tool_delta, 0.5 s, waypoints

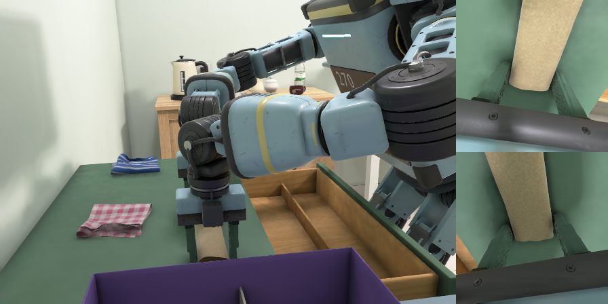R -64 358 819, 0 100 1, -99 0 -13, 58. L -38 361 600, 0 100 0, 99 0 13, 58. Base. Camera 1153, -1 28 96, 100 4 0

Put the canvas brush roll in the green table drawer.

R500500500500500500492 L500500500500500500492 B500500500
